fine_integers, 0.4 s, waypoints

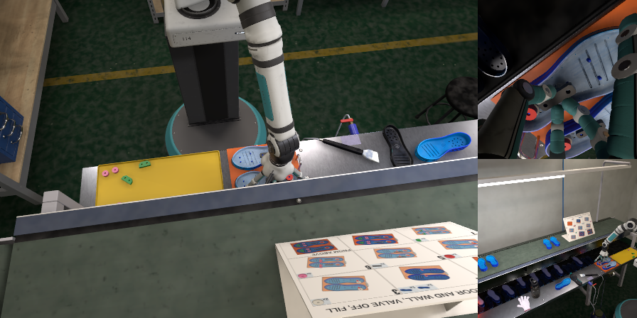R 577 179 48, 0 0 -100, -100 0 0, 15, tips 0 -17 146, 104 -34 137, 9 12 146, -9 12 146, -105 -34 136. Base. Camera 962 6 1035, -43 6 -90, 14 99 0
57660,17884,4824,22229,-22195,-6,1472,0,-1666,14609,10353,-3384,13723,863,1150,14622,-882,1218,14636,-10456,-3438,13644,0,0,0

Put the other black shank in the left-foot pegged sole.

57724,17754,3795,22227,-22198,4,2,0,-1332,14452,10389,-3387,13752,728,804,14442,-852,1026,14566,-10533,-3407,13609,0,0,0
